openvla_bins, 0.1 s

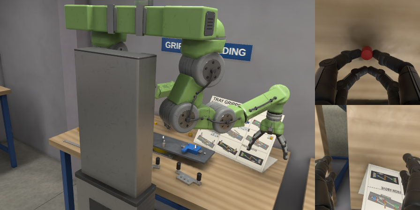R 481 199 1115, -4 95 32, -88 -18 43, 126, tips 18 -74 147, 18 74 147, -18 74 147, -18 -74 147. L 82 137 1643, -4 95 32, 84 20 -51, 17, tips 18 15 146, 18 -18 146, -18 -5 146, -18 7 146. Base. Camera 1534, 4 -95 -32

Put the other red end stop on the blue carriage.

128 128 128 128 128 128 255 128 128 128 128 128 128 128 128 128 128 128 128 131 114 119 129 120 125 4 128 128 128 128 128 128 128 128 128 128 128 128 128 128 128
